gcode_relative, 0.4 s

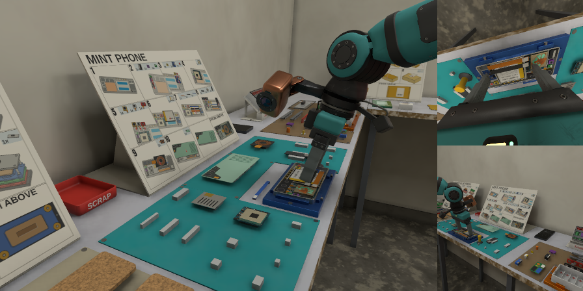R 500 -176 40, 26 3 -97, 0 100 4, 90. Camera 406 419 275, 44 -84 -31, -89 -46 0

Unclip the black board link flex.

G91 G1 X-0.4 Y-0.3 Z-8.9
